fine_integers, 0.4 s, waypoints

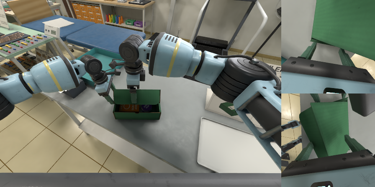R 524 27 166, -1 0 -100, 100 -2 -1, 104. L 564 150 83, 0 -27 -96, -100 1 -1, 74. Base. Head 0 49. Camera 170 0 555, 66 0 -75, 0 -100 0
52389,2746,16578,-22436,-21911,48,10416,56408,14957,8331,20633,-20961,2846,7448,0,0,0,16,8517

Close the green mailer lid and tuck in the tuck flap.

52405,2647,12550,-22458,-21914,2,8180,56396,15015,8145,20684,-20984,2844,7469,7,10,1,-8,8510
